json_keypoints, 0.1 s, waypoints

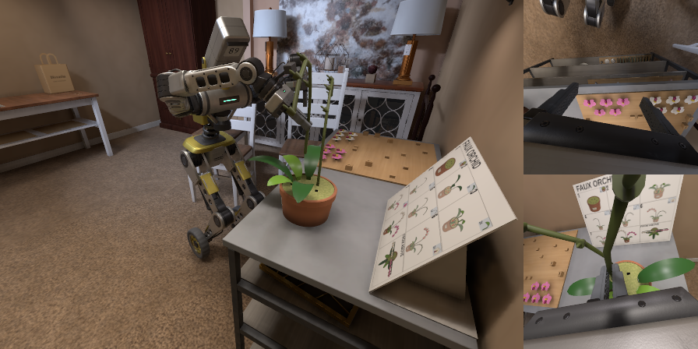R 687 -162 1052, 64 42 -64, 49 -87 -8, 7. L 302 279 978, 14 0 -99, 0 100 0, 110. Base. Camera 1086 -712 1244, -64 61 -46, 69 73 0
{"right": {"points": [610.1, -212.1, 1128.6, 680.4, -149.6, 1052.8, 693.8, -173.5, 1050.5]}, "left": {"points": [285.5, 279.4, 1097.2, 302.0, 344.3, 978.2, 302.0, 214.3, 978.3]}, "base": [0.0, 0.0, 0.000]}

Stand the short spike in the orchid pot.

{"right": {"points": [615.2, -211.7, 1118.2, 687.9, -152.7, 1042.4, 697.6, -170.1, 1040.9]}, "left": {"points": [285.6, 279.3, 1097.2, 301.9, 344.3, 978.4, 301.9, 214.3, 978.3]}}
